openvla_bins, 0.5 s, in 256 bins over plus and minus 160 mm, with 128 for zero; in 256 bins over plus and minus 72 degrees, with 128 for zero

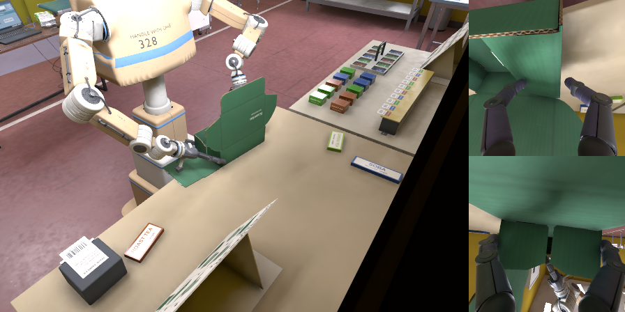R -98 -14 1273, 65 6 75, -67 -41 61, 126, tips 0 -84 140, 0 92 135. L 58 -153 1350, 24 95 17, 78 -30 54, 65, tips 0 38 146, 0 -43 147. Base. Camera 831, -1 -77 -64

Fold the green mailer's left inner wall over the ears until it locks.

128 128 128 128 128 128 255 128 125 126 128 132 126 132 139 139 134 139 116 100 128 123 128 128 131 128 128 128 128
